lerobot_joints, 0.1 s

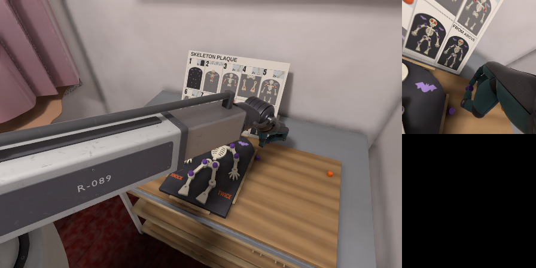R joints 4 75 152 2 -38 -4, 769 -36 826, 0 -1 -100, 100 -3 0, 0, tips 18 35 104, 18 64 105, 6 35 81, -8 30 73, -18 32 66. Torso joints 691. Base. Camera 228 -307 1382, 49 57 -66, 72 -69 -6
{"j1.pos": 4.5, "j2.pos": 74.9, "j3.pos": 151.8, "j4.pos": 2.3, "j5.pos": -38.0, "j6.pos": -4.5, "grip.pos": 0, "thumb_x.pos": 17.6, "thumb_y.pos": 34.5, "thumb_z.pos": 103.6, "index_x.pos": 18.0, "index_y.pos": 63.8, "index_z.pos": 104.9, "middle_x.pos": 6.3, "middle_y.pos": 34.6, "middle_z.pos": 81.2, "ring_x.pos": -8.3, "ring_y.pos": 30.1, "ring_z.pos": 73.4, "little_x.pos": -17.6, "little_y.pos": 31.6, "little_z.pos": 65.8, "t1.pos": 690.9, "forward.pos": 0.0, "left.pos": 0.0, "turn_left.pos": 0.0}

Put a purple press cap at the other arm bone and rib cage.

{"j1.pos": 1.0, "j2.pos": 74.0, "j3.pos": 117.7, "j4.pos": 6.4, "j5.pos": -37.3, "j6.pos": -10.3, "grip.pos": 0, "thumb_x.pos": 17.7, "thumb_y.pos": 34.6, "thumb_z.pos": 103.4, "index_x.pos": 18.1, "index_y.pos": 62.9, "index_z.pos": 104.6, "middle_x.pos": 6.2, "middle_y.pos": 34.4, "middle_z.pos": 81.7, "ring_x.pos": -8.6, "ring_y.pos": 29.8, "ring_z.pos": 73.1, "little_x.pos": -17.1, "little_y.pos": 31.1, "little_z.pos": 67.1, "t1.pos": 690.9, "forward.pos": 0.2, "left.pos": -0.1, "turn_left.pos": 0.0}
